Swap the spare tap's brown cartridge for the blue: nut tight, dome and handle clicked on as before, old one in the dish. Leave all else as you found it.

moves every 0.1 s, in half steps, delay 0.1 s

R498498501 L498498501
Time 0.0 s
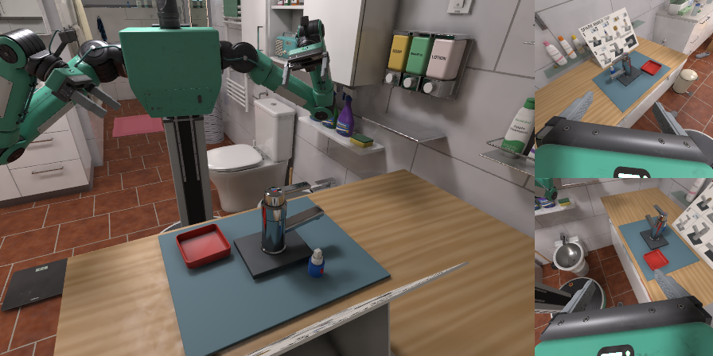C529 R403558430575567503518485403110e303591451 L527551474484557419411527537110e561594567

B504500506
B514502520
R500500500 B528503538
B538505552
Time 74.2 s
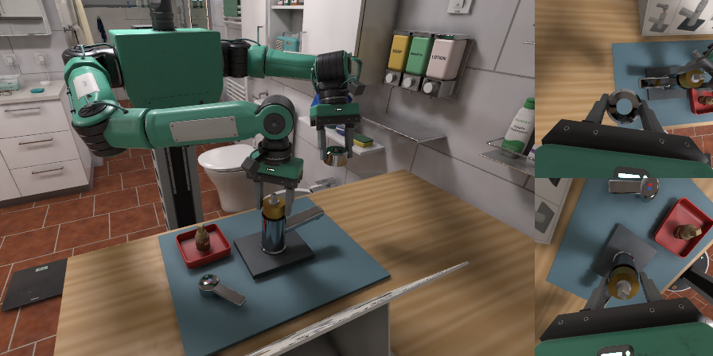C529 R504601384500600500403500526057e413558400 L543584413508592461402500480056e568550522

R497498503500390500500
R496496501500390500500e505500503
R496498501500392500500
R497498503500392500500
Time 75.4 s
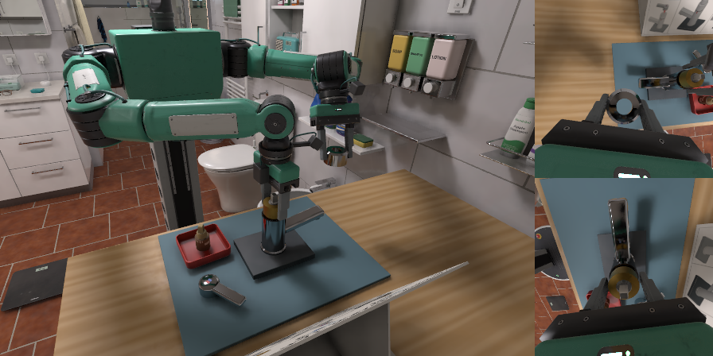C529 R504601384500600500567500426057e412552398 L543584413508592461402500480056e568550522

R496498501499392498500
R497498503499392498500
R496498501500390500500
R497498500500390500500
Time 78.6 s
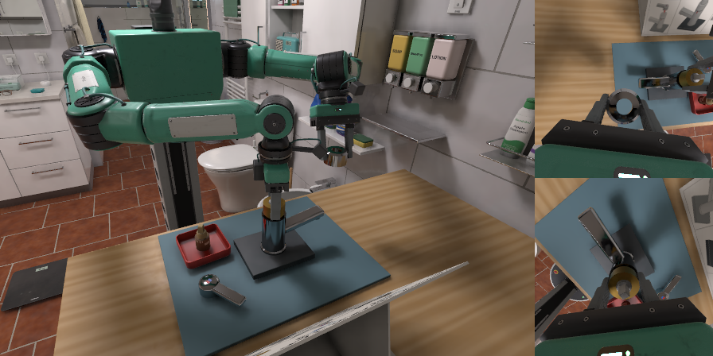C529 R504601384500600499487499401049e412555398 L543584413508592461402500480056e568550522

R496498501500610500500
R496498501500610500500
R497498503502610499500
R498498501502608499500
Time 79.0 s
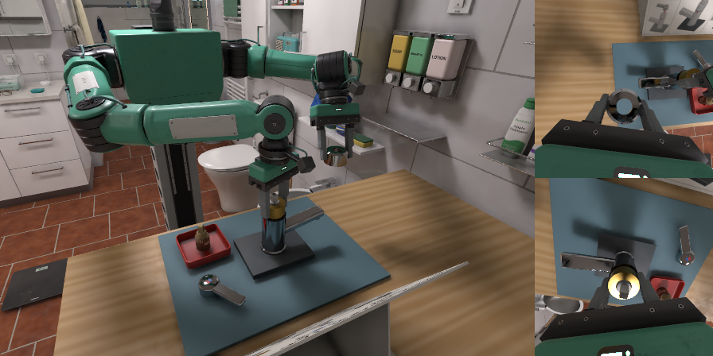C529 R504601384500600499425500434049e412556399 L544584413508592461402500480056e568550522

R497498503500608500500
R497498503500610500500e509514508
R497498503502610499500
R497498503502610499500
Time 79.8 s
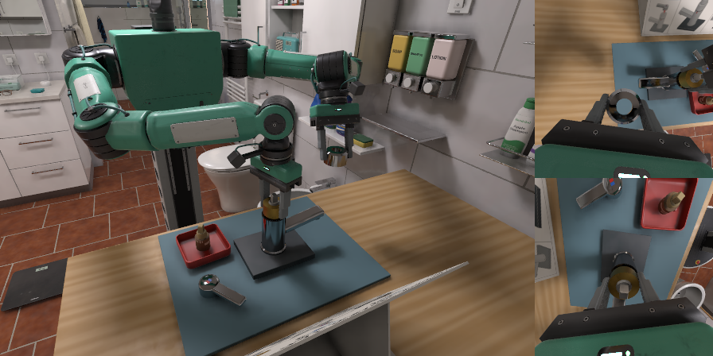C529 R504601384500600500449500586049e413560400 L543584413508592461402500480056e568550522

R497498503500584500500e508516509
R497498503500542500500
hold
hold
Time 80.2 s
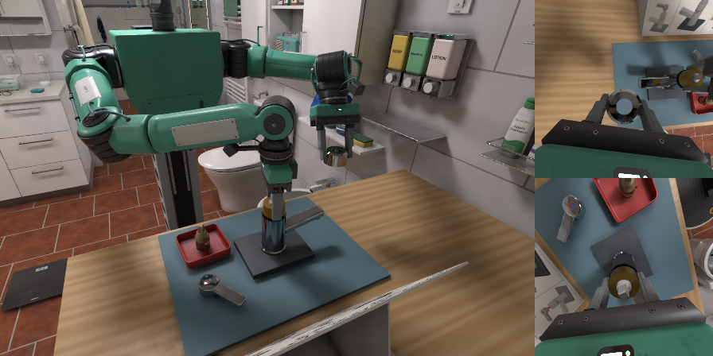C529 R504601384500600500485500599049e413563401 L543584413508592461402500480056e568550522

R497498503500500500510
R497498503500500500508
R497498500499492498500
R496498498499454498500
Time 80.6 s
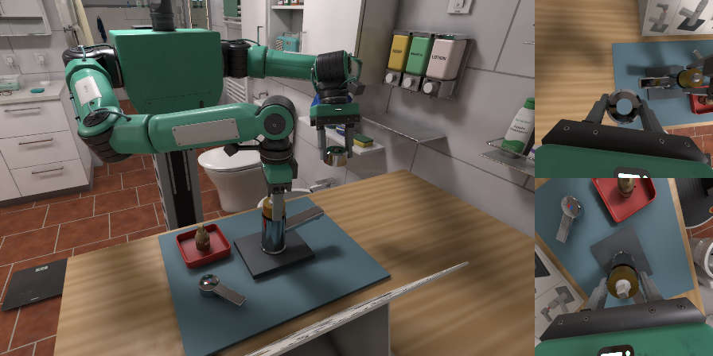C529 R504601384500600500484500599057e414563401 L544584414508592461402500480056e568550522

R494496500500414500500
R496496501500394500500
R497498500500390500500
R497498500500390500500
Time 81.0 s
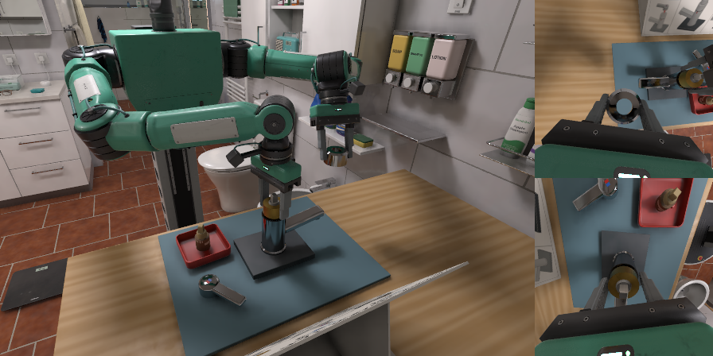C529 R504601384500600500428500570057e413560400 L543584413508592461402500480056e568550522

R497498503500392500500
R497496503500392500500
R496498501502392499500
R497498500502390499500
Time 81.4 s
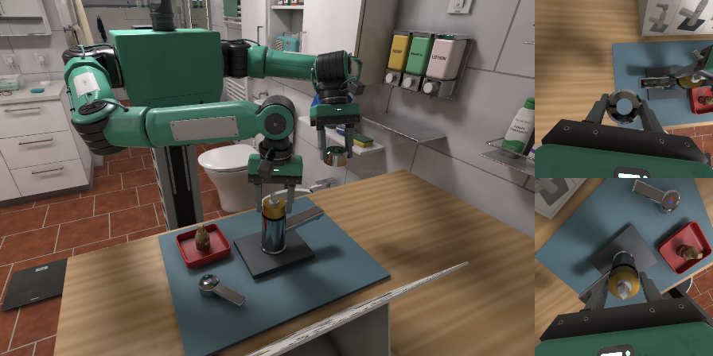C529 R504601384499600500400499496057e413558399 L543584413508592461402500480056e568550522

R497498500499390498500
R497496503499390498500
R497498503500392500500
R496498501500390500500
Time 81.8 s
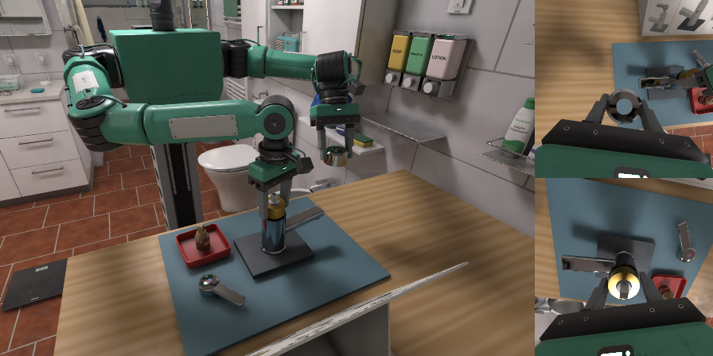C529 R504601384500600500436500423057e412555399 L543584413508592461402500480056e568550522

R497498500500390500500e504502505
R496498501500392500500
R497498503502392499500
R497498500502392499500
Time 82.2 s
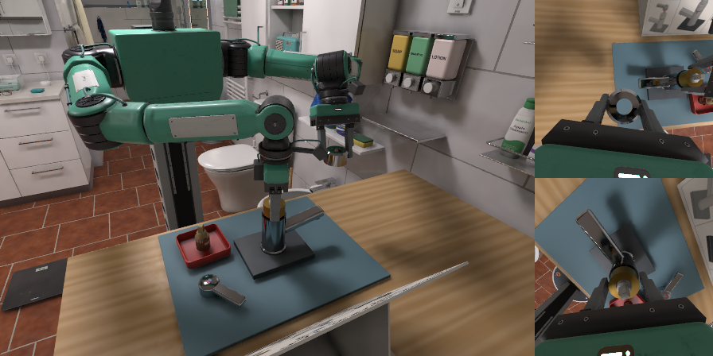C529 R504601384500600500522500402057e412554399 L543584413508592461402500480056e568550522

R497498500500390500500
R496498501500390500500
R497496503500390500500
R496498501500392500500
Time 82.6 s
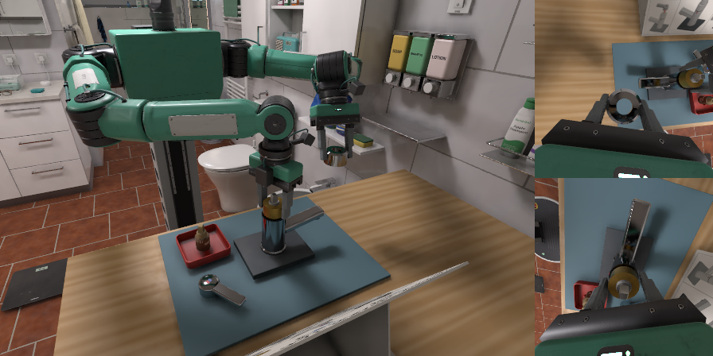C529 R504601384500600500581500442057e412553398 L543584413508592461402500480056e568550522

R497498500500392500500
R497498500502392499500
R497498503502392499500
R496498501500392500500
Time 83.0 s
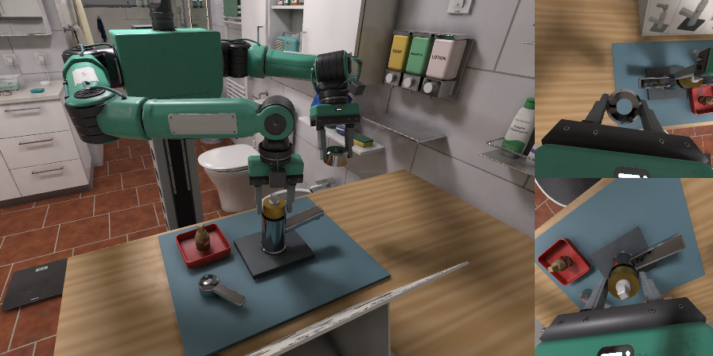C529 R504601384500600500598500519057e412551398 L543584413508592461402500480056e568550522

R496496501499390498500
R498496501499390498500
R497498500500398500500
R496498501500436500500
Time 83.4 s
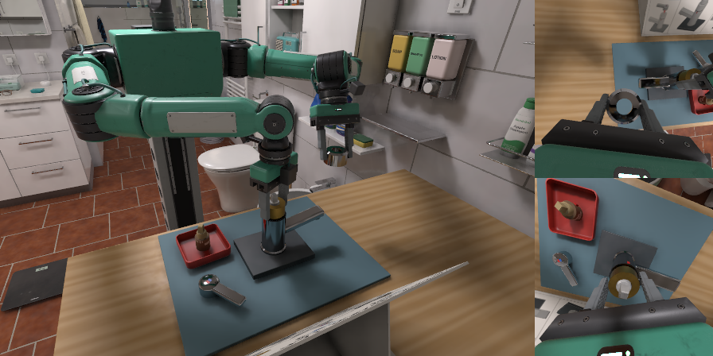C529 R504601384500600500553500585057e411550398 L543584413508592461402500480056e568550522

R496498501500478500500
hold
R497498503500500500482
hold
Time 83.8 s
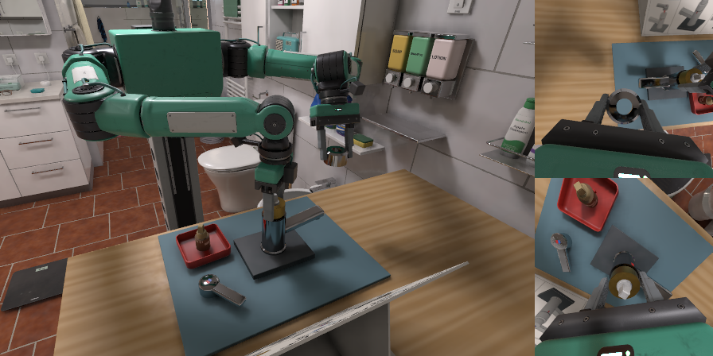C529 R504601384500600500536500593049e411549398 L543584413508592461402500480056e568550522

hold
hold
R496498501500508500500
R496498501500546500500
R496498501500586500500e507514505
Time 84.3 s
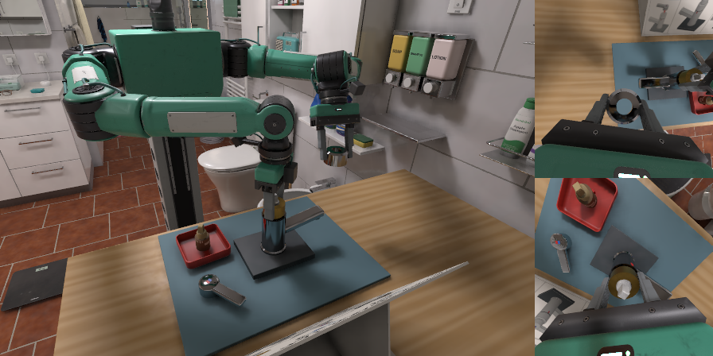C529 R504601384500600500538500592049e411549398 L543584413508592461402500480056e568550522

R496498501500606500500
R496498501500610500500
R496498501500610500500
R496498501500610500500
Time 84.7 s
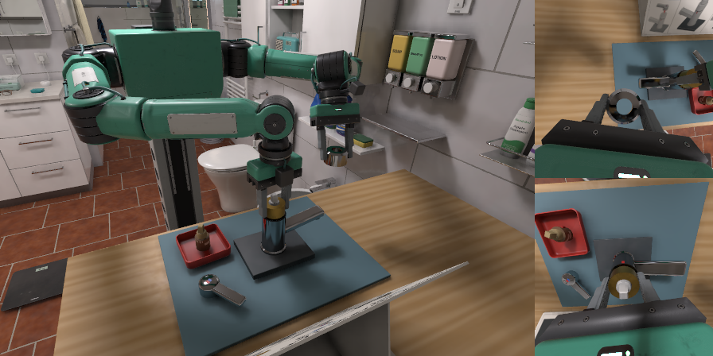C529 R504601384500600500594500534049e411551398 L543584413508592461402500480056e568550522

R496498501500608500500
R497498503500608500500
R497498503500610500500
R497498503500610500500
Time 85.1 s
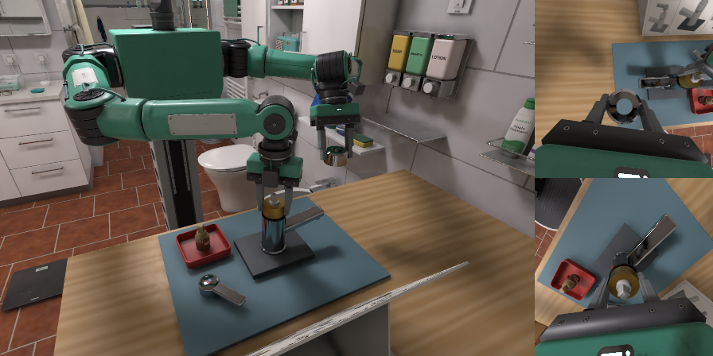C529 R504601384500600500594500465049e411552398 L543584413508592461402500480056e568550522

R496498501500610500500
R496498501500610500500
R496498501500610500500
R498498501500610500500
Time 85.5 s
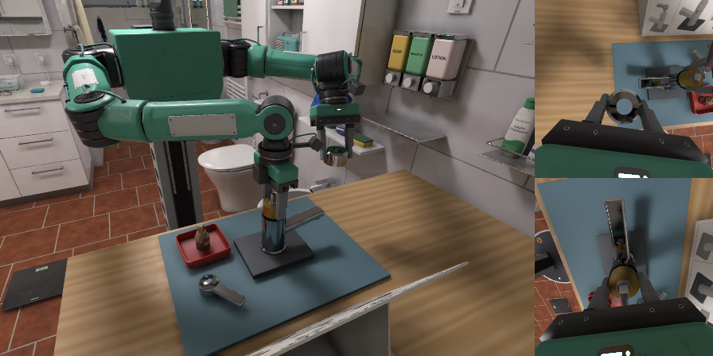C529 R504601384500600500527500404049e412553398 L544584413508592461402500480056e568550522

R498498501500608500500e509514508
R498498501500608500500
R498498501500610500500
R496498501500610500500
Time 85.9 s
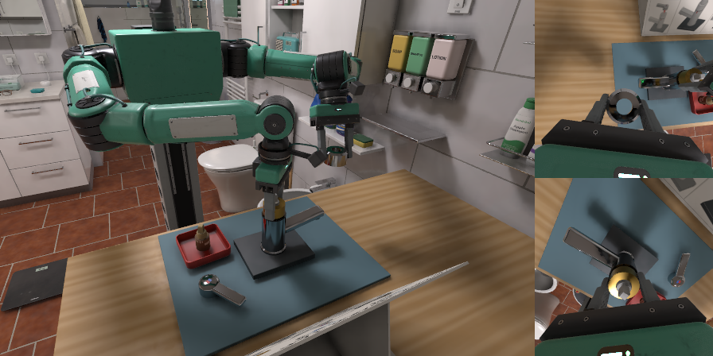C529 R504601384500600500458500409049e412555399 L543584413508592461402500480056e568550522

R496498501500610500500
R497498500500608500500
R498498501500608500500
R498498501500610500500
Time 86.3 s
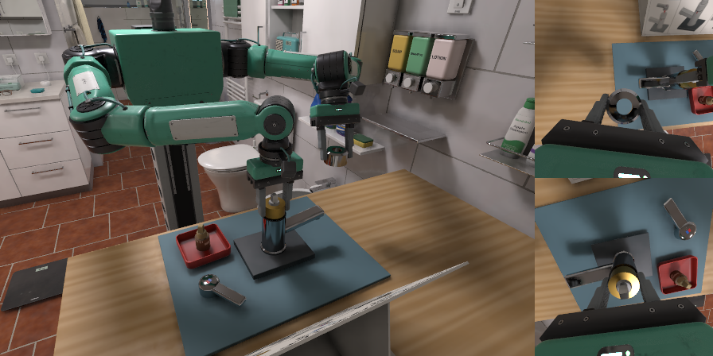C529 R504601384500600500405500470049e412557399 L544584413508592461402500480056e568550522

R498498501500610500500
R496498501500610500500e507518508
R496498501500608500500
R497498503500610500500
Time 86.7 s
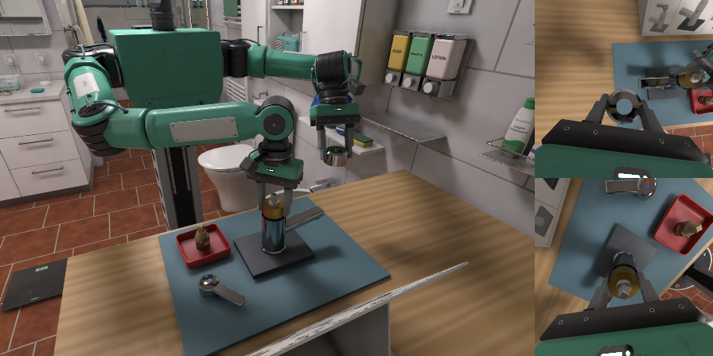C529 R504601384500600500419500558049e413560400 L544584413508592461402500480056e568550522

R497498503500610500500
R497498503500602500500
R497498503500564500500
R497498503500522500500
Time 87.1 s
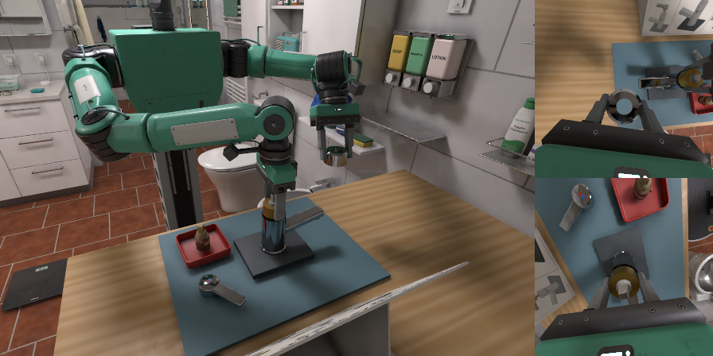C529 R504601384500600500481500598049e413562401 L543584413508592461402500480056e568550522

hold
hold
R496498501500500500510
R496498501500500500508
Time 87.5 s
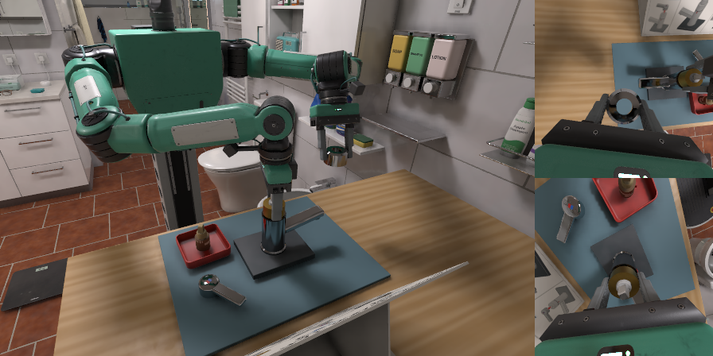C529 R504601384500600500485500599049e413562401 L543584413508592461402500480056e568550522

hold
hold
R497498500500478500500
R497498500500438500500
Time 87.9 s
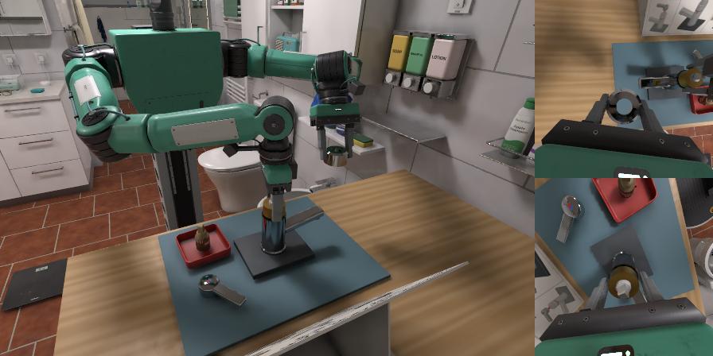C529 R504601384500600500483500599057e413562401 L543584413508592461402500480056e568550522

R497498503500410500500
R497498503500402500500
R497498500500400500500
R497498500500400500500
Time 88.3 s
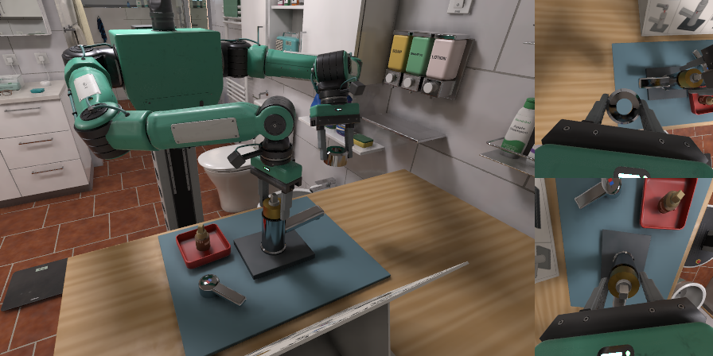C529 R504601384500600500426500568057e413560400 L543584413508592461402500480056e568550522

R496496501500400497500
R497496503502402499500
R497498503500402500500
R497498503500402500500
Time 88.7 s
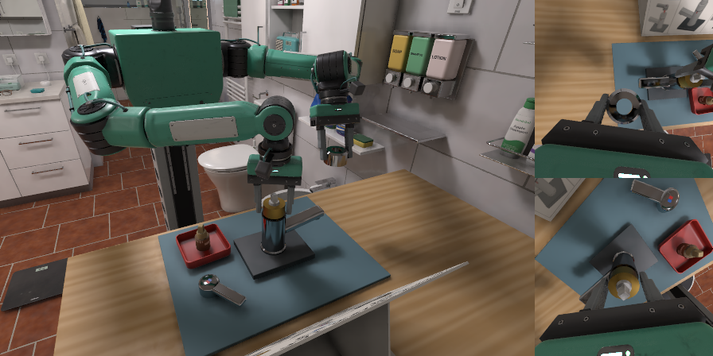C529 R504601384500600500401500490057e412557399 L543584413508592461402500480056e568550522

R496498501500402500500
R497498500499402498500e504500502
R497498500500400497500
R496498501502400499500
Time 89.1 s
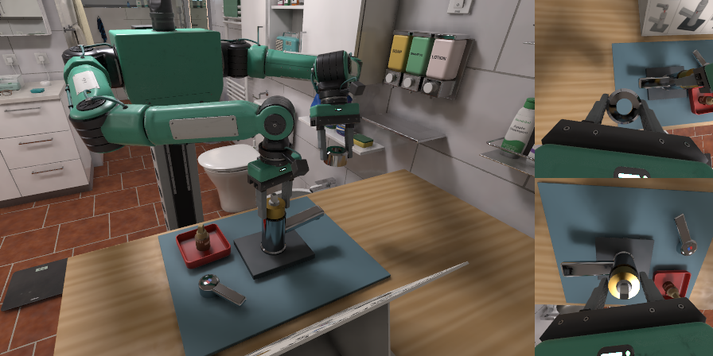C529 R504601384500600500427500432057e412556399 L543585413508592461402500480056e568550522

R496496501500424500500
R497498503500462500500
hold
hold
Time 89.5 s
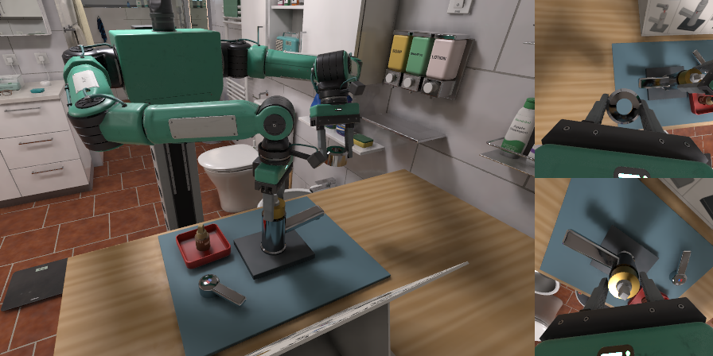C529 R504601384500600500464500407057e412555399 L543584413508592461402500480056e568550522

R497498500500500500482
hold
hold
hold
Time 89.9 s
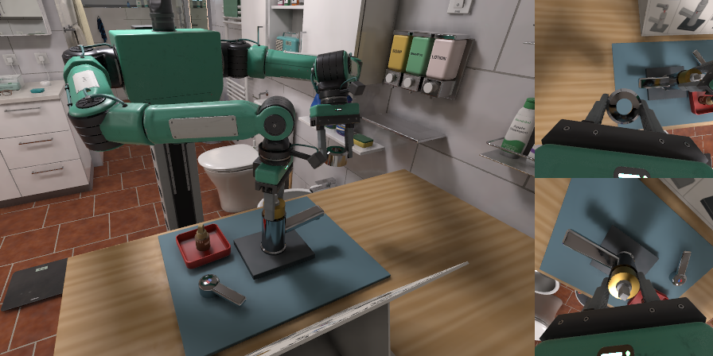C529 R504601384500600500464500407049e412555399 L543584413508592461402500480056e568550522

R496498501500522500500
R496498501500558500500
R496498501500582500500
R496498501500588500500
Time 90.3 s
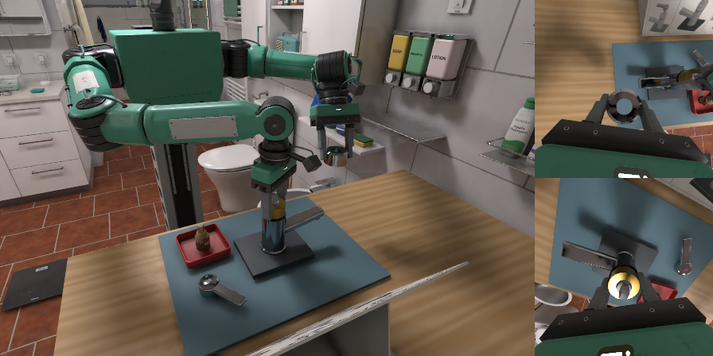C529 R504601384500600500433500426049e412556399 L544584413508592461402500480056e568550522

R497498503500588500500
R497498503500590500500
R497498503500592500500
R497498503500590500500e509516508
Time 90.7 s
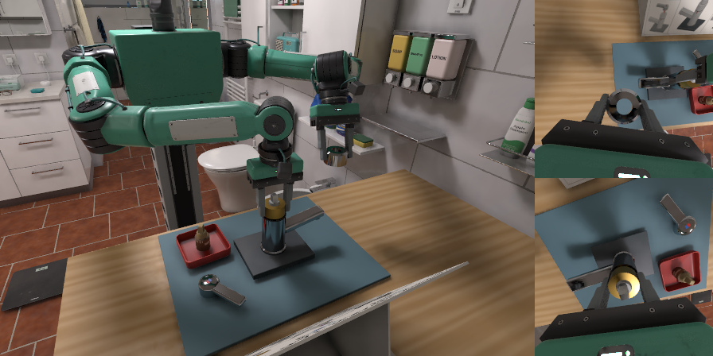C529 R504601384500600500403500476049e412557399 L543584413508592461402500480056e568550522

R497498503500590500500
R497498503500590500500
R497498503500578500500
R497498503500562500500
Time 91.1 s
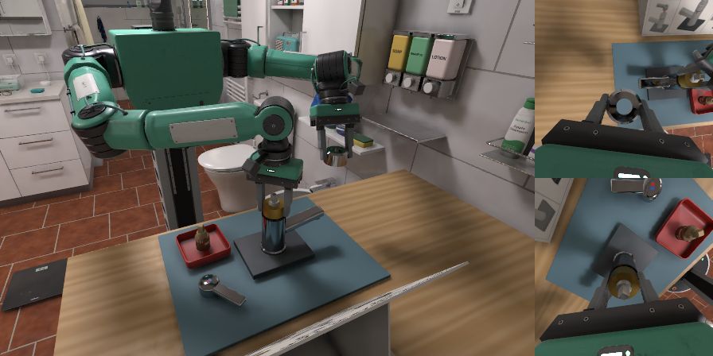C529 R504601384501600500409501541049e412559400 L543584413508592461402500480056e568550522

R497498503500542500500
hold
R496498498500508500500
hold
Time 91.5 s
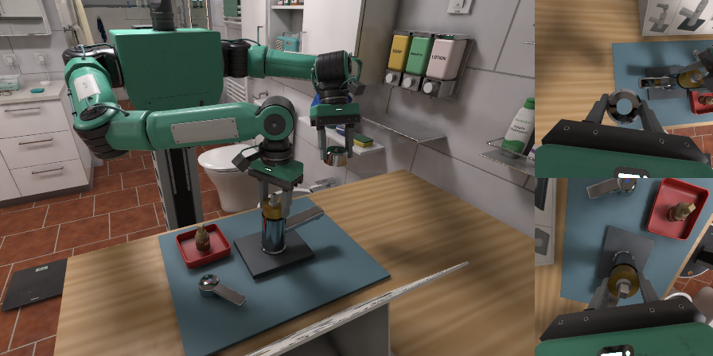C529 R504601384500600500421500561049e413560400 L544584414508592461402500480056e568550522

R496498498500504500500
R496498498500502500515
hold
hold
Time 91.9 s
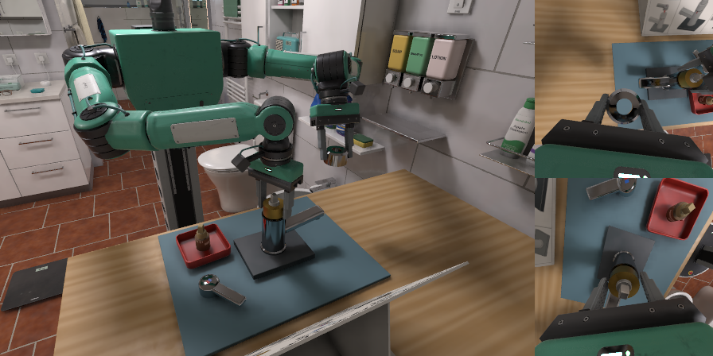C529 R504601384500600500421500561064e413560400 L543584413508592461402500480056e568550522

R496498501500502500500
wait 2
R497498503
hold
R497492503
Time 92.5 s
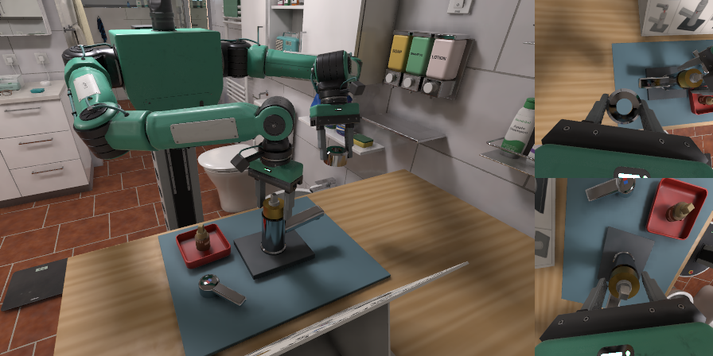C529 R504601384500600500422500562064e413560400 L543584413508592461402500480056e568550522

R496480501
R493462498499494498500 L490496498
R485442495495486497500 L481492493
R468440485490470495503 L462488480
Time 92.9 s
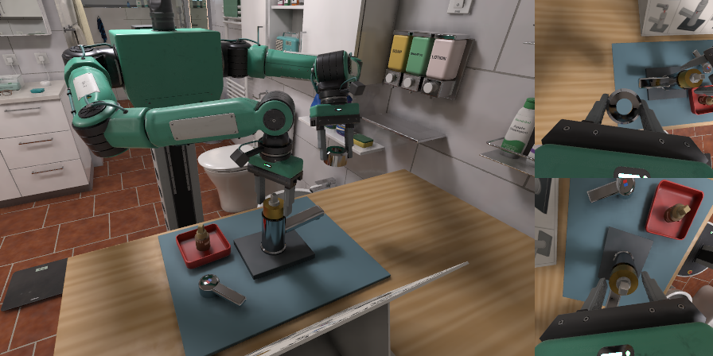C529 R503598384500600500421500561064e412558399 L543584413508592461402500480056e568550522

R445456474488454492500 L438484469500498500500
R426482464484442490503 L421486458502496499500
R413510459481438493500 L412490452502496499500e471492424
R414532456478436496500 L411496453e466490421
